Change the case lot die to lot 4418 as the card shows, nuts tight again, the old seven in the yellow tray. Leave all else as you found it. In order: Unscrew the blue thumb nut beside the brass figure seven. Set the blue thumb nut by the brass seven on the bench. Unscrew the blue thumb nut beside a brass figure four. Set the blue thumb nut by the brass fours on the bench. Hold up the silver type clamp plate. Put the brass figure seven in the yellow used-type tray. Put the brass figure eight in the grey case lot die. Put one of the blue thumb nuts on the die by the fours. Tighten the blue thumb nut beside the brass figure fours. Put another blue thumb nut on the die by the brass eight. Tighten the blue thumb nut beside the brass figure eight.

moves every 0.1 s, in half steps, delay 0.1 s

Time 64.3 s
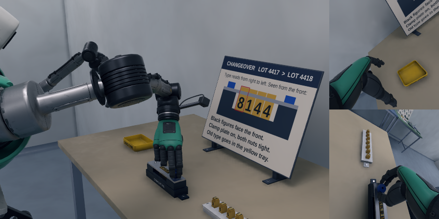C515 R503610495500600500497500400024t515527624i524566625m506566625r490540566l479539560e478536445 L459586600500600499412500453096t515512623i523394624m506394625r490460566l479461560e366581603

R500500500500480500500t499499500
R500500500500466500500i500501500m500499500
R500500500500430498500t500510498i499496499m500497499r500500499l500500499e496478474 Le500500502
R500500500500396498500t502521494i498491497m500493497r500500497l500500497
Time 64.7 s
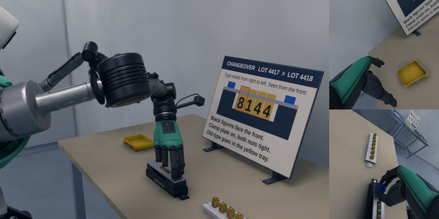C515 R503610495500600500515500401023t515527624i524566625m506564625r490540566l479539560e478536444 L459586600500600499412500453096t515512623i523394624m506394625r490460566l479461560e366581603

R498498500500376498500t503528490i498487496m499488495l501500497e491470434
R498498500500372500500i498487496r500500497
R498498500500372500500t502526490i498486495m499487494r500500497l501501497
R498498500500372498500m500487495
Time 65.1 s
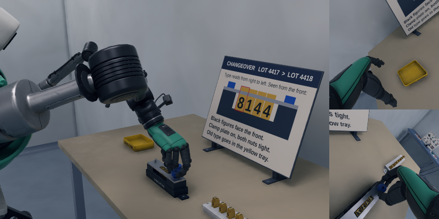C515 R503610495500600500584500446018t516531624i524564625m505564625r490540563l479539557e476530432 L459586600500600499412500453096t515512623i523394624m506394625r490460566l479461560e366581603

R498498501500372498500r500500497l500500498e475544369
R498496501500372498500i498486496r500500497l500500498
R498496501500380498500
R497496503502388499500
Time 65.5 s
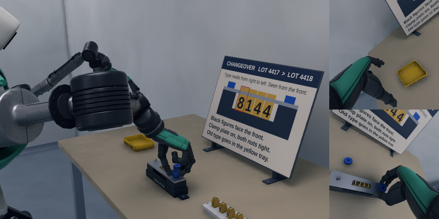C515 R503610495500600499595501531018t515531624i524564625m505564625r490540559l479540553e471537408 L460586600500600500412500453096t515512623i523394624m506394625r490460566l479461560e366581603

R497496503502398499500m500486494r500501498l500501498
R498496501502408500500
R500496502502416500500
R499496504502418500500r499501499l500501499
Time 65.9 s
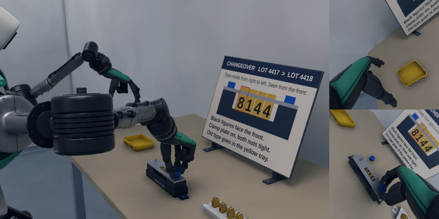C515 R503610495500600499554501584018t513531624i524563625m505564625r491540557l479541551e465542396 L460586600500600500412499453096t515512623i523394624m506394625r490460566l479461560e366581603

R499496504502418499500
R499496504502418500500
R500496502500412500500i498488496m500488494r500502500
R500496502498400500500e536508558
